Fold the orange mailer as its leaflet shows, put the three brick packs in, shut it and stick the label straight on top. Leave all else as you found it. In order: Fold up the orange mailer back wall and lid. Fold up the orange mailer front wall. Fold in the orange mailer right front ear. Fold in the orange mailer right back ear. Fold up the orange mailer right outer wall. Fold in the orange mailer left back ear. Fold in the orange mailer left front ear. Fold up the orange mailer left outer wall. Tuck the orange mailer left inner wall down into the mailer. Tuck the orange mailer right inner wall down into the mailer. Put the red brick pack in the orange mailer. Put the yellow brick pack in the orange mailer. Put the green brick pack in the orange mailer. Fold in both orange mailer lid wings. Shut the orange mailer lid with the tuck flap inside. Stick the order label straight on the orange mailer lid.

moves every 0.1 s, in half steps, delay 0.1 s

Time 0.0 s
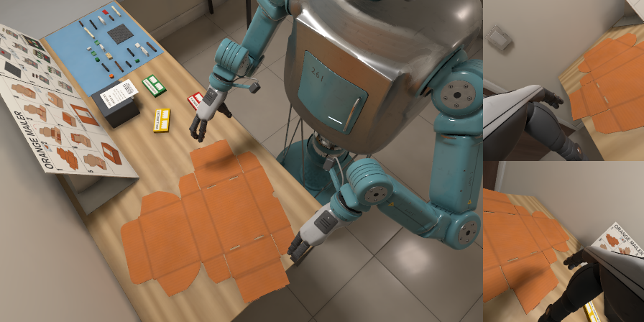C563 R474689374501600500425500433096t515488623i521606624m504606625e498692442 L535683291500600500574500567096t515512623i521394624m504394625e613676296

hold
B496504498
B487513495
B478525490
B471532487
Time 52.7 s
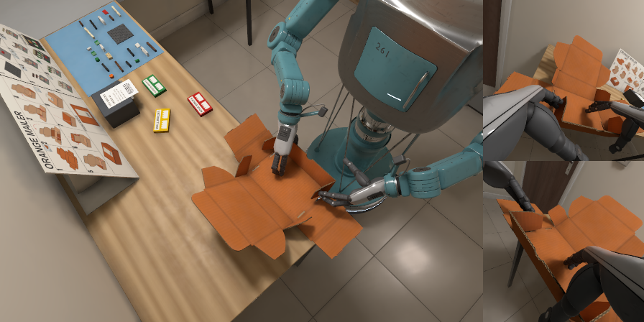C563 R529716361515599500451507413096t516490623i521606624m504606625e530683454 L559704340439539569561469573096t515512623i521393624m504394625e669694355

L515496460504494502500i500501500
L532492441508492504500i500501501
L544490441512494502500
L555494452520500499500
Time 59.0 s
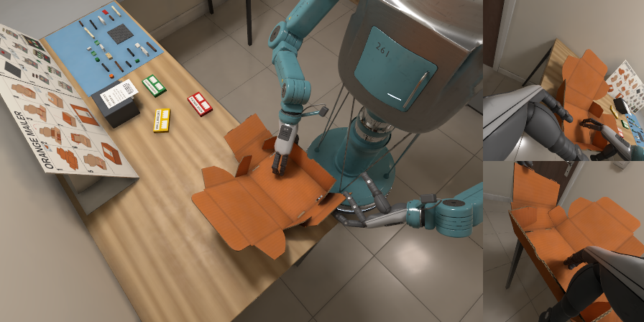C563 R530716361514599498451505413096t516492623i521606624m504607625e530684454 L564687318443520579562448558077t515512623i522448626m503393625e669686330

L490520484487528520500
L492526484487528520500i501491502
L490532486487528520500i501488503
L486538486487528520500i502487503m502498500
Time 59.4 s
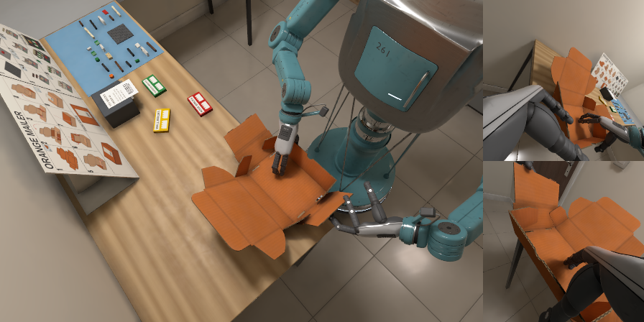C563 R530716361514599498451505413096t516492623i521606624m504607625e530684454 L563690315457521588580463548075t515512623i522450626m502395625e663685326

Rm500492503 L482540485487528520500i501489502
Rm500492504 L476546485490526516500i501490502
Rm500492504 L453544481490510504500i501494501m501500500
R504542510 L429544474490494492500i501495501m501499500
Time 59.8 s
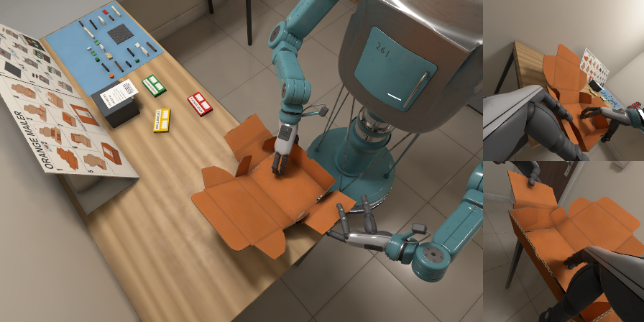C563 R530716361514599498451505413096t516492623i521606624m504607625e530684455 L560697312471525593591478534078t515512623i522446627m503394625e652684322

L413542461494492486500m501498500
Rm499492503 L409536449499500482500m501495499
L413526455503504480500
Rm499492503 L427518470505504480500i501493501m501500500
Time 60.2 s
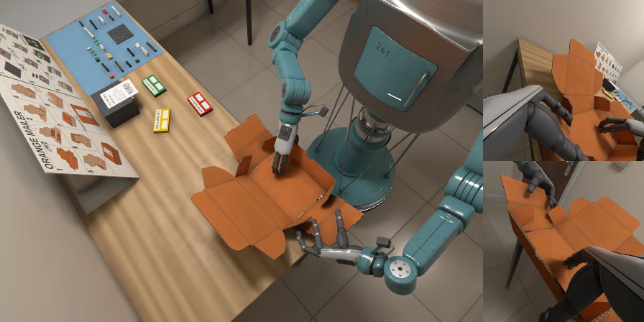C563 R529716361514599498451505413096t516492623i521606624m504606625e530684454 L541705302473530591587468536079t515512623i522445627m504392625e627674315

L440504502507504480500
L451494531511502482500i501493501
L479494537510492498500
L511494532506484516500i501493501m500501500
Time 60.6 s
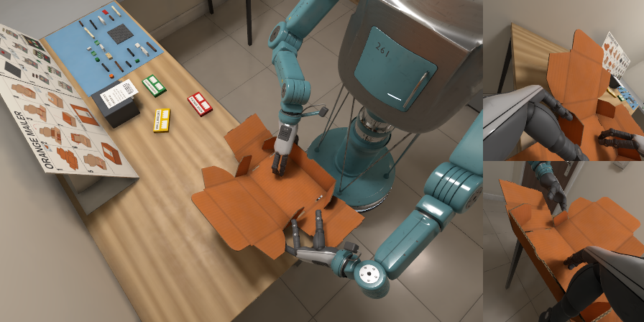C563 R529716361514599498451505413096t516492623i521606624m504606625e530684454 L532704306476527593584458534080t515512623i523443627m504393625e618669315

L531498529506482516500i501493501
L533500529506484508500i501493501
L533504533506488498500i501493501
L531506533506492490500
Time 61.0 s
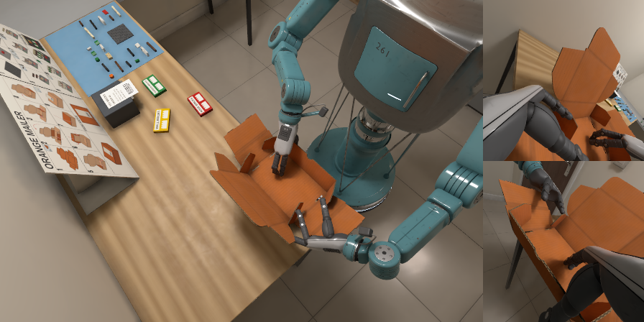C563 R529716361514599498451505413096t516492623i521606624m504606625e530684454 L538703313463522590582463543082t515512623i523440628m505390624e634683323

L519506521506496490500
L506506508i501493501
Rm499493503
hold
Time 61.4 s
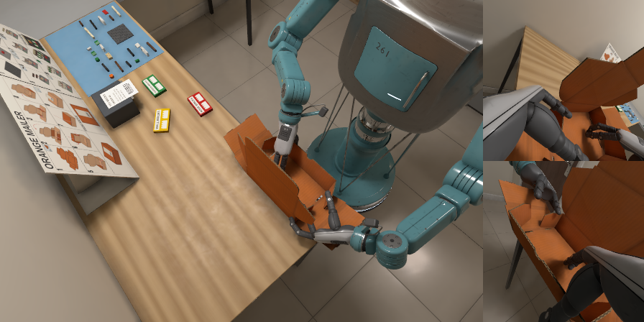C563 R529716361514599498451505413096t516492623i521606624m504606625e530684454 L541703315461521590580460544085t515512623i523437629m506389624e639684324

hold
hold
Rm499494503
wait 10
Rt499501500
hold
Rm499495503
hold
hold
hold
hold
hold
hold
Rt500500501
hold
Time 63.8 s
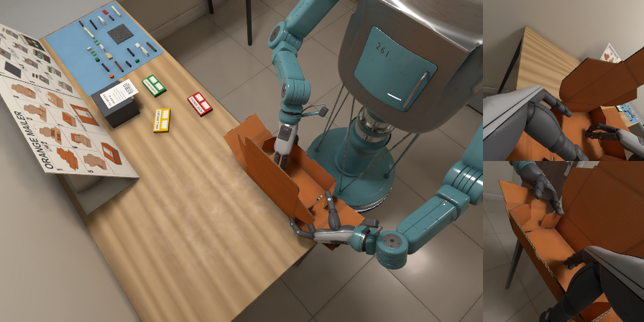C563 R529716361514599498451505413096t515492623i521606624m504606625e530684454 L541703315461521590580460544086t515512623i524435629m506389624e639684324

Rt501501500
hold
hold
hold
hold
hold
hold
hold
Rt499500500
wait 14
Rm500495503
hold
hold
hold
hold
Rm499496503
hold
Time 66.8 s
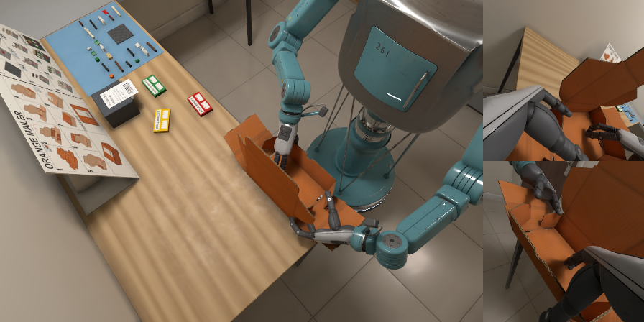C563 R530716361514599498451505413096t516492622i521606624m504606625e530684454 L541703315461521590580460544086t515512623i524435629m506389624e639684324

hold
hold
hold
hold
hold
hold
Rm498496503
Rt501500500
hold
hold
hold
Rt499500500
hold
hold
Rm499496503
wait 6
Li498490500
Rm500496503 Li498503499
Li499508499
Li500509498
Li501504499
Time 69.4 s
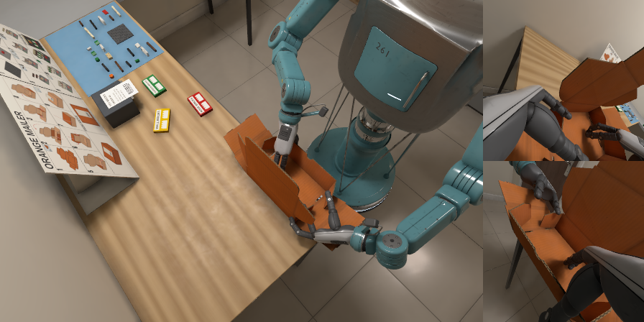C563 R529716361514599498451505413096t516492622i521606624m504607625e530684454 L541703315461521590580460544082t515512623i522442628m506389624e639684324

Li500505498
Li499508497
Li499508497
Li499507496
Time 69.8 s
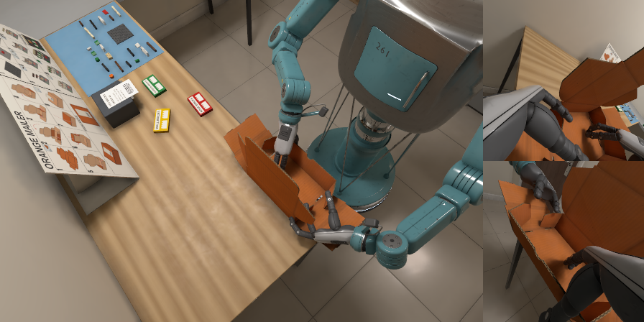C563 R529716361514599498451505413096t516492622i521606624m504607625e530684454 L541703315461521590580460544079t515512623i522449625m506389624e639684324

Rm499496503 Li499505497
Li499504497
Rt499501500 Li499505496
Li500505496
Li500504496
Li500504495
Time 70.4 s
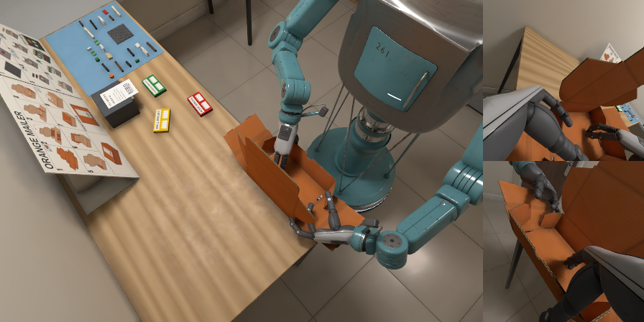C563 R529716361514599498451505413096t516492622i521606624m504607625e530684454 L541703315461521590580460544074t515512623i520459618m506389624e639684324

Li499504495
L488504488i500504495
L477502469i499504495
L479498451i499503495
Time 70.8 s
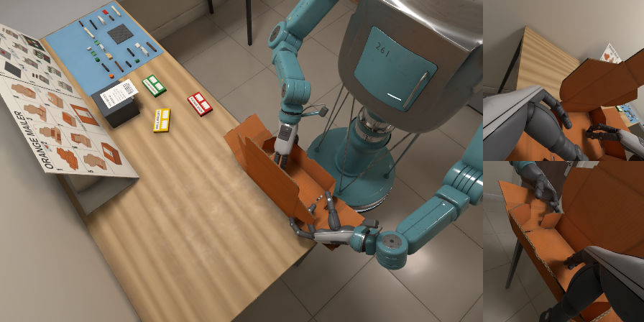C563 R530716361514599498451505413096t515492622i521606624m504607625e530684454 L540703314462521590580459544069t515512623i520465611m505391625e635683323

Rm498495502 L496496440i499502495
Rt500500501 L518496429i500502495
L536496421i500502495
Rm499495503 L551494415498500504500i500502494
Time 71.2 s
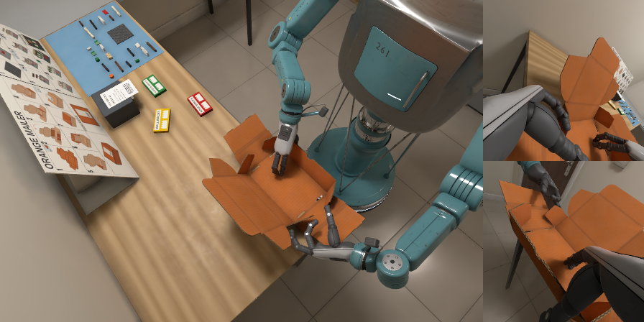C563 R530716361514599498451505413096t515492623i521606624m504607624e530684454 L541702301462521590580459543067t515512623i519468604m504394625e632676316

Rt501501500 L561494412496498506500i500502494
Rm499494504 L556496426496498510500i500501494
L544498447496498512500i500501494
L529502467493498518500i500500494
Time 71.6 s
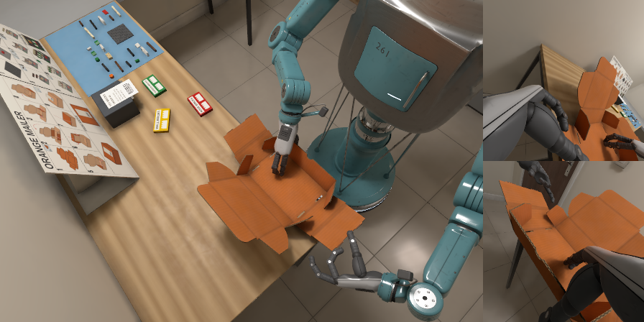C563 R530716361514599498451506413096t516492623i521606624m504607625e530684454 L554700285460521589582465545065t515512623i519470596m504394625e634671309

L519504479491496522500i500500494
L510506486491496524500i500500494
L506508492489496526500i500500494
L500520500489496526500i500499494
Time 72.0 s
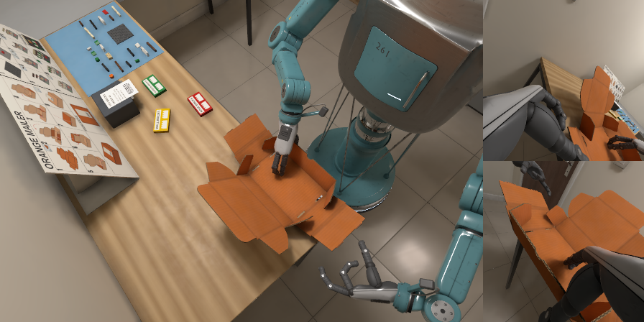C563 R530716361514599498451505413096t516492623i521606624m504607625e530684454 L558700281454520587585482549065t515512623i519471588m504394625e635672310

L492536508491496526500i500499494
L490532508493496518500i500499495
Rt499501500 Li500498495
L496506500500500500500i500498495
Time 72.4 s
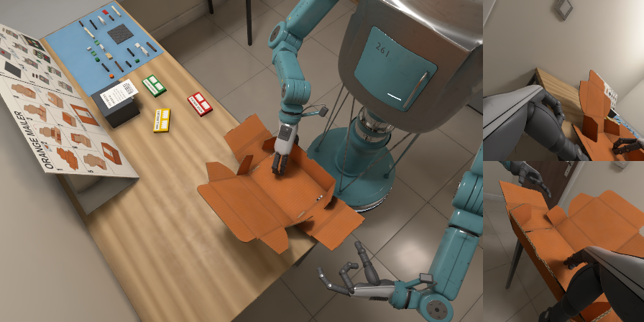C563 R530716361514599498451505413096t516492623i521606624m504607625e530684454 L557705282449517584585498552066t515512623i519469581m504394625e633673311

Rm500494504 Li500498495
Li501498495
Li501498495
Li501497495
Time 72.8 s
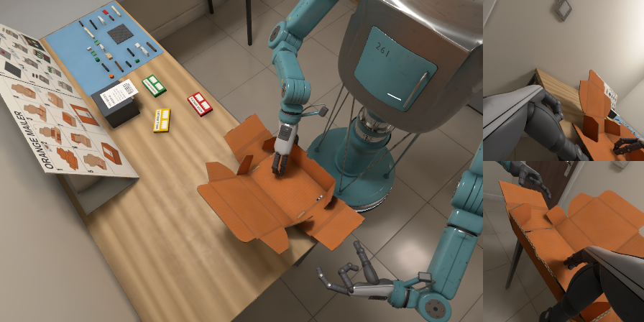C563 R529716361514599498451505413096t516493623i521606624m504607626e530684454 L557705282449517584585498552067t515512623i519467574m504394625e632673312

Rm499494503 Li500497496
L498504496i500497496
Li500497496
Li501496496
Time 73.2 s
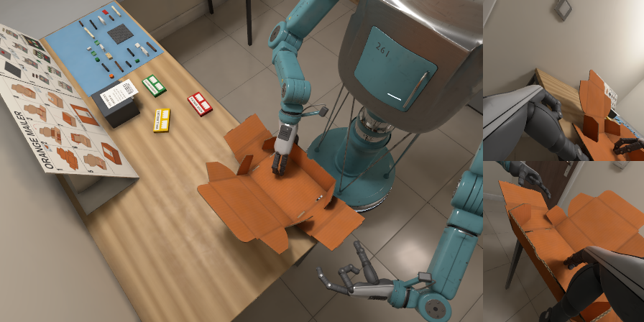C563 R529716361514599498451505413096t516492623i521606624m504606626e530684454 L557705282449517584585498552069t515512623i520463568m504394625e632672311

Li501496497
hold
Rm499494502
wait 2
Rt501500500m499494503
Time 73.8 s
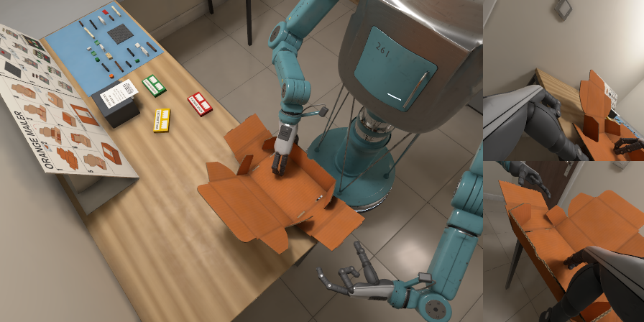C563 R529716361514599498451505413096t516492623i521606624m504607625e530684454 L557705282449517584585498552072t515512623i521458564m504394625e632672311

hold
hold
hold
Rt499500500
hold
hold
Rm499494504
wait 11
Rt499501500
hold
hold
hold
hold
hold
hold
hold
hold
L473528529500502502500
Rm498494503 L450548559498502502500
L444536558498508492500
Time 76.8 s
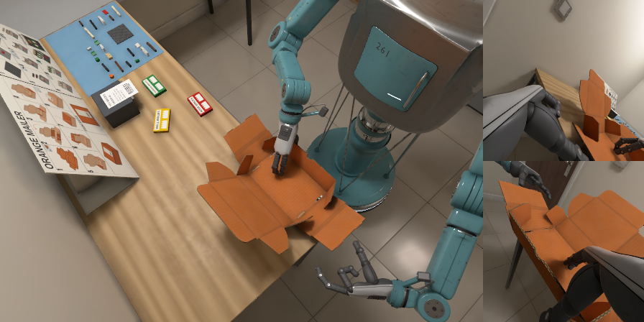C563 R530716361514599498451505413096t515493622i521606624m504607625e530684454 L553709286450517585586499551072t515512623i521458564m504394625e629674314

L455510541499514480500
Rt501500500m499494503 L459492527497520474500
L463490523499520472500
L463486519499520472500
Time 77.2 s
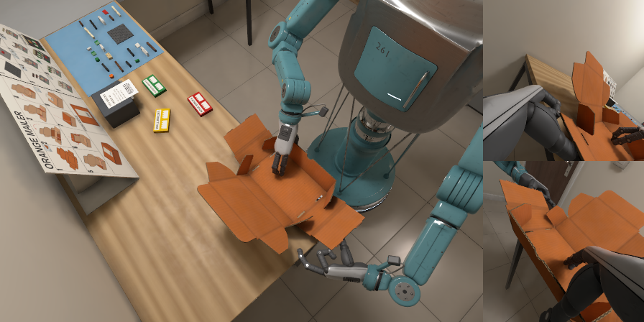C563 R530716361514599498451505413096t516493622i521606624m504607625e530684454 L545710295462525589590488541072t515513623i521458564m504394625e623672314

L463486521499520472500
L459484527501512472500
L457484533505504470500
Rt499500500 L459486535509496472500
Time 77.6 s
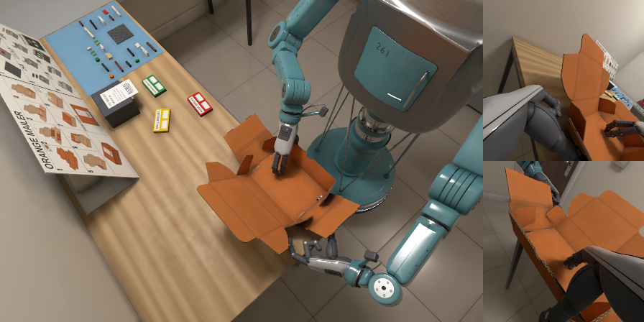C563 R530716361514599498451505413096t516492622i521606624m504606625e530684454 L538707301478530593590469531072t514513623i521458564m504394625e616667314

L467486531511490480500
L489492528510484498500e543546519
L511494522508482516500e573564526
L527498525505482518500e579566534
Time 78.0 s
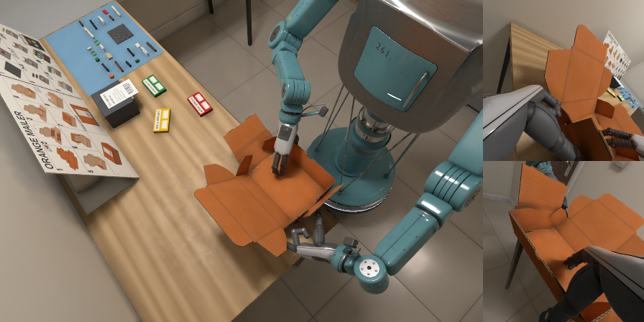C563 R529716361514599498451505413096t516492622i521606624m504606625e530684454 L533704307475527593584458535072t513513623i521458564m504394625e620671316

L529500529506484510500
L529502531506488498500
L527506531508492488500
L517506521506496488500
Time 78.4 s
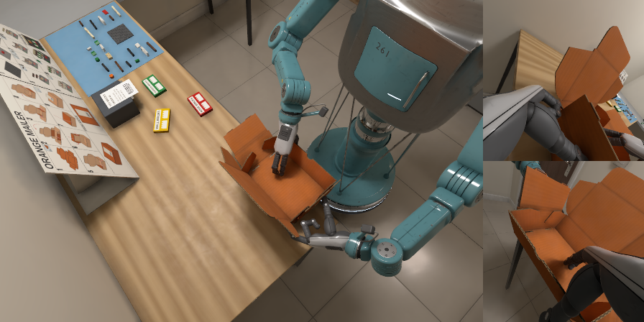C563 R530716361514599498451505413096t516492622i521606624m504607625e530684454 L539703313463522590582463543073t514513623i521458564m505391624e635683323

Lt500501500
hold
hold
hold
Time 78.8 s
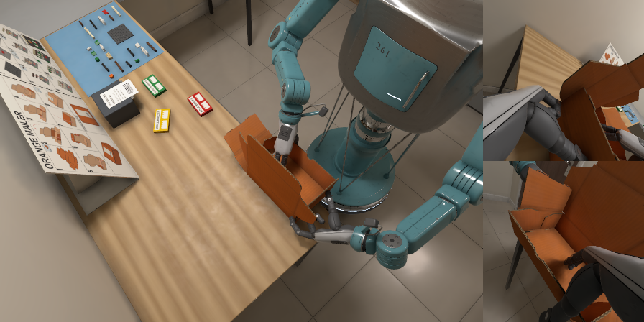C563 R530716361514599498451505413096t516492622i521606624m504606625e530684454 L541703315461521590580459544075t514513623i521458564m506389624e638684324

Rt499509504i500498501m500494502
R504544510t499507502i500492501m500491500
R502544508t500513502i500496501m500497501
R502544504
R502544506
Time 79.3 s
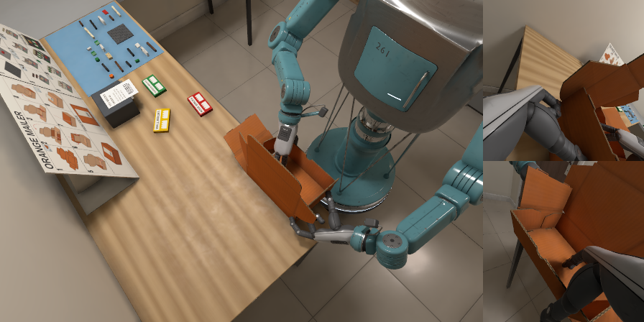C563 R529717361515599499451507413087t515500625i521597627m504606623e530684453 L541703315461521590580459544075t514513623i521458564m506389624e639684324

R502546504
R500546504
R500546504
R500546504
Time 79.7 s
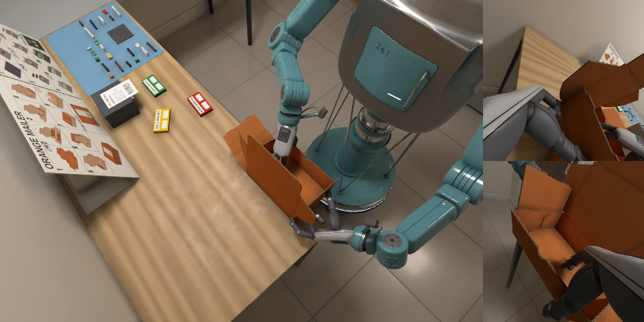C563 R529717360515599499451506413082t515503625i521597627m504603623e530684453 L541703315461521590580459544075t514513623i521458564m506389624e638684324

hold
hold
hold
L490510512498492494500
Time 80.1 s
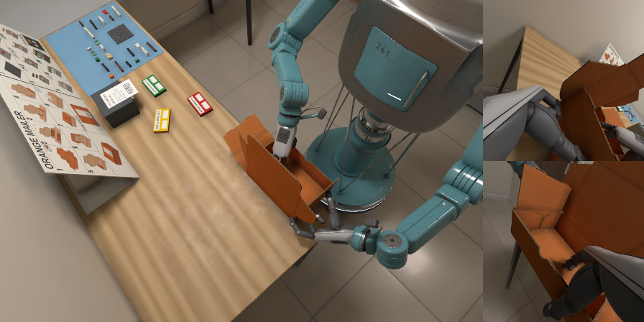C563 R528717359514599499451506413080t515504625i521597627m505600623e530683452 L541703316461521590580459544075t514513623i521458564m506389624e638684324

L483512522494482492500
L485512526486478494500
L487514526480478493500
L491516524474482491500
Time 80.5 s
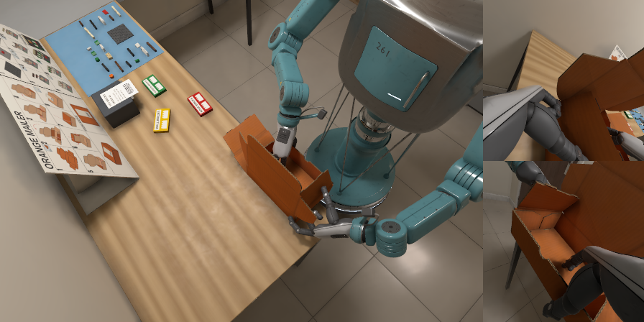C563 R528717359514599499451506413080t515504625i521597627m505600623e530683452 L539704318452527584573460555076t515514622i521458564m505390624e642687328

L493516520470486491500
L496518514470490489500
L498518510468490487500t498498500
L500518506468492485500
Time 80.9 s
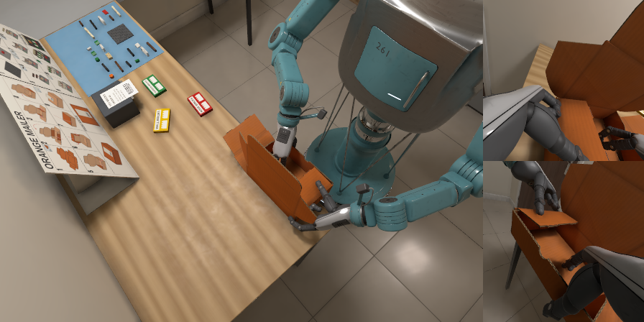C563 R528717359514599499451506413080t515504625i521597627m505600623e530683452 L538706321446548569564470571076t516515622i521458564m506389624e647689332

L500516502468494483500
L500516498469494481500
L500514496469492479500
L498512492471492477500
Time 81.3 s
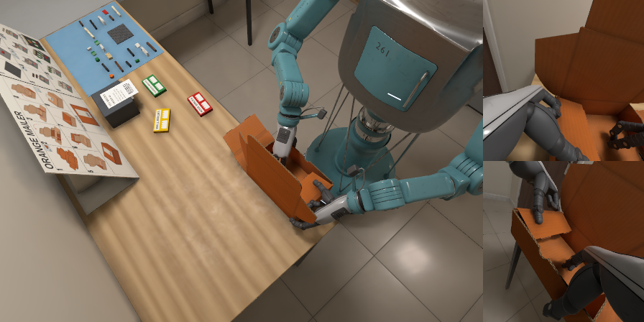C563 R528717359514599499451506413080t515504625i521597627m505600623e530684452 L538708322448565555559480578076t516514622i521458564m507388624e646690333

L496512490473494475500
L500512492473494473500
R504544508t500505500i500501500m499500503 L506512496475494475500
L504510498482496483500
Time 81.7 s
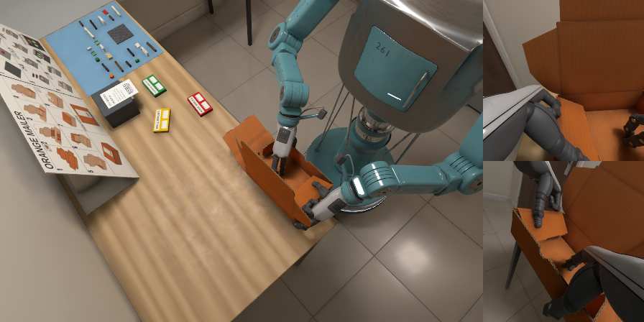C563 R528717359514599499451506413079t515505625i521597627m505600623e530684452 L539709320460584537552488584075t517515622i521458564m505391624e640689333

hold
Rt500501500i500502500
Rt500499499i500503499m500501502
Rt500498499
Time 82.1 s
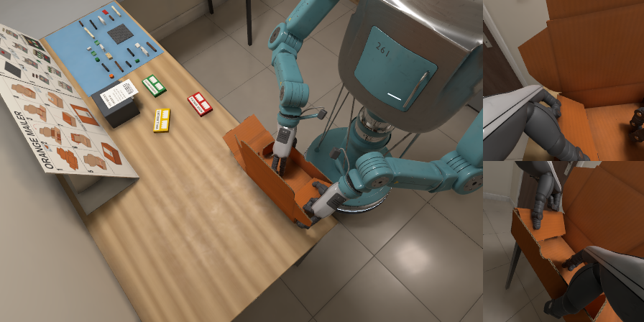C563 R528717359514599499451506413077t515507625i521598627m505600623e530684452 L540709321463587533550489586073t517513622i521458564m504394625e639689333

Rt500498500m500502503
L498502498500500500500
Ri500504499
hold
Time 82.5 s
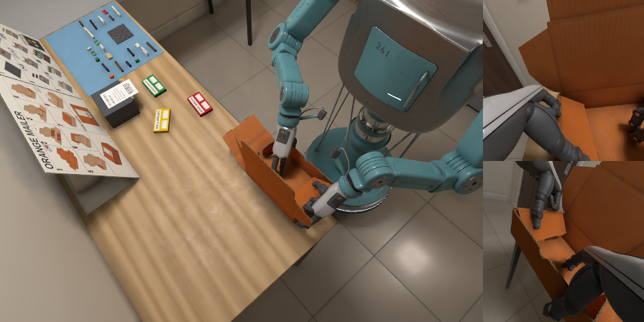C563 R528717359515599499451506413080t515504624i521598627m505600622e530684452 L540709321462587533550489586072t517513622i521458564m504394625e639689333

hold
hold
L496514492496500496500
L496518490
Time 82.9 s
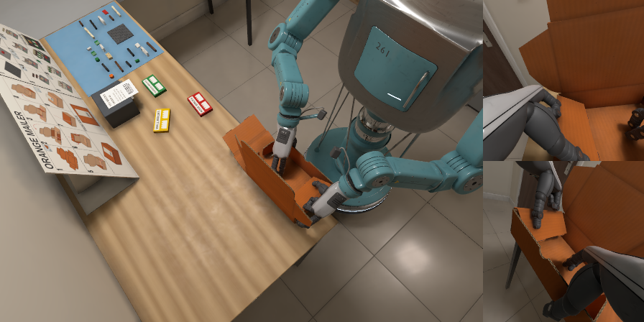C563 R528717359514599499451506413082t515504624i521601626m505600622e530683452 L540709321462587533550489586072t517513622i521458564m504394625e639690334

R504544510 L496516492496502496500
hold
hold
Li499500499
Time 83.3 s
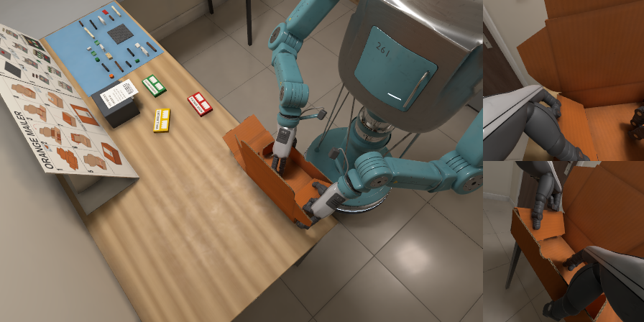C563 R528717359514599499451506413082t515504624i521601626m505600622e530683452 L540710320464588532550490586073t517514622i521458564m504394625e638689333

Rt499500500 L498512494492498496500
L498514494480492493500
L500514494470486491500
L502514496468484491500
